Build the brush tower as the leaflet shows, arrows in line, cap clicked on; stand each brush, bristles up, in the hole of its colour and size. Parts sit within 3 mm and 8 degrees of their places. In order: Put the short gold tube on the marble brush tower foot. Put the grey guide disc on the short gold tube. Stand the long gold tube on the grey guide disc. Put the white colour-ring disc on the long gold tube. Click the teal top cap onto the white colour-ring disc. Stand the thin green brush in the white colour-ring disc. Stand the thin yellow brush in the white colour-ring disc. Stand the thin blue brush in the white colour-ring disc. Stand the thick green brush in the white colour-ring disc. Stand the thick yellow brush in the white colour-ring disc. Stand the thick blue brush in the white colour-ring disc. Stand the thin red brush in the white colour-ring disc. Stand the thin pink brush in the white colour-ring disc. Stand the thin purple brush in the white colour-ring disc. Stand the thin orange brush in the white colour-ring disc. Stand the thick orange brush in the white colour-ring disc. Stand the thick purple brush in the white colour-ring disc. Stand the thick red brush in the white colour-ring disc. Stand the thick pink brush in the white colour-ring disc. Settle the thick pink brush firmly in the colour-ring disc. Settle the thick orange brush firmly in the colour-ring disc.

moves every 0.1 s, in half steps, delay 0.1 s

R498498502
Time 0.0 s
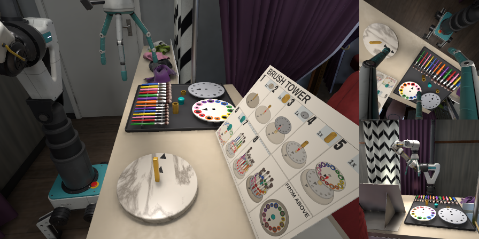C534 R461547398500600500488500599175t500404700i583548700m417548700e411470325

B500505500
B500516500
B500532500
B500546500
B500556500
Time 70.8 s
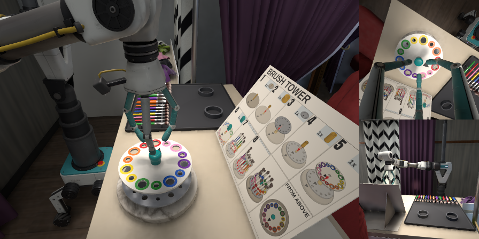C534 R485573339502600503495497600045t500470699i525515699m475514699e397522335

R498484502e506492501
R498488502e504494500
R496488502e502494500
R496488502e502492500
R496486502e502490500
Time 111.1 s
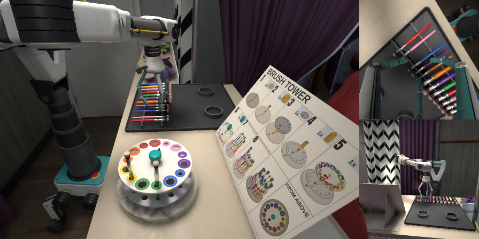C534 R477598430500600500458500591070t500458699i536521699m465521699e439509351

Rt500512501
Rt500513501i520511499m512493501
Rt500514499i513508499m513492499
Rt500514499i510506500m510494499
Rt500510499i508504500
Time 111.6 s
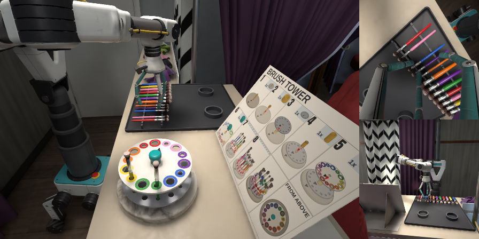C534 R477598430500600500458500591062t500480700i562536699m483510700e439509351

Rt500505500
Ri502501500
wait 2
R497512503
R497526503
R497536503
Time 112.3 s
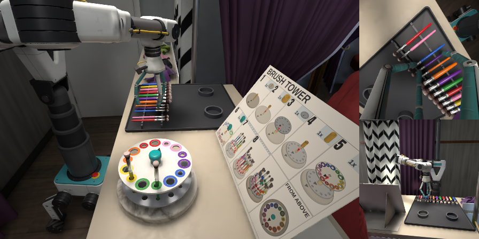C534 R477599430500600500458500591059t500487700i568539699m486508699e439509351

R499536502
R499534502
R499530502
R499520502
hold
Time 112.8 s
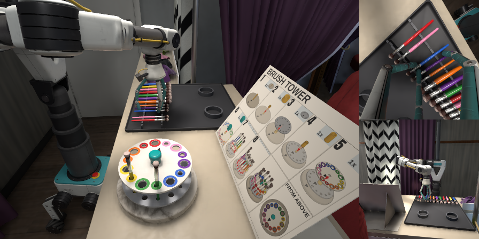C534 R477605430500600500458500591057t500487700i568539699m488506698e440512352

Rm496505503
Rm495507503
Rm493510504
Rm491512504
Rm490514504
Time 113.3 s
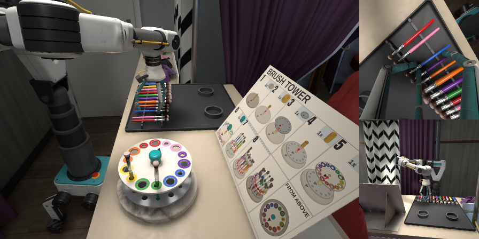C534 R477606430500600500458500591057t500487700i568539699m488506699e440513352

Rt500504500m499507503
Rm503504503
Rm507502502
Rt500503499m510500500
Rt500505499m510499498
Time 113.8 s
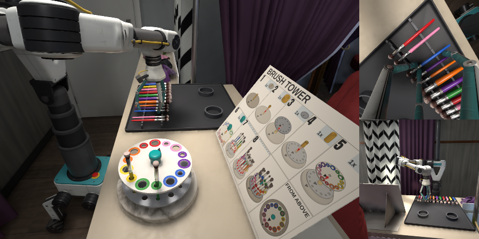C534 R477606430501600500458500591053t500490700i568539699m493506702e440513352

Rt500503499m505498496
Rt500499500m496498497
Rm494498499
Rm494500501
hold
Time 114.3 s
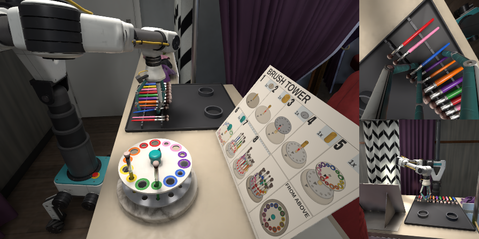C534 R477607430500600500458500591049t500492699i568539699m495503698e440513352

hold
hold
hold
R496480501500498506500i494497500
R492460500499498511500i490494500
R484442501499500513500i489494500
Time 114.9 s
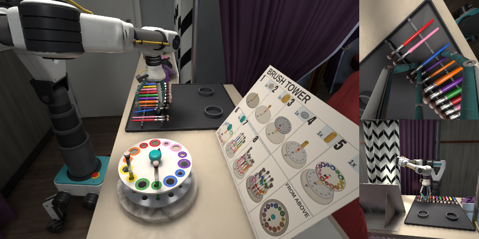C534 R476606430499600500458499591048t500492699i564537699m493504699e440513352

R473432501499500513500i489494500
R460430499499500513500i489494500e490466493
R452432499499500513500i489494500e486470487
R442440500499500513500i489494500e485474485
R437446499499500513500i489494500
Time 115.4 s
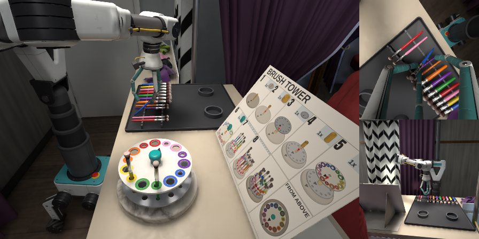C534 R470593430491600500458496591034t500492699i546527699m493504699e439508351

R439458499499500511500i490494500
R448468498498500509500i490494500
R463480500i490494500
Ri490494500
Ri490494500
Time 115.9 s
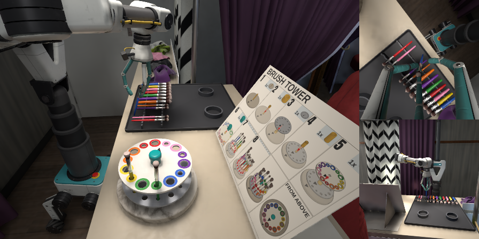C534 R460587429485599499458494591021t500492699i530517699m493504699e436505349

Ri490494500
Ri490494500
Ri490494500
Ri490494500
Rt500503499i497498499m504497499
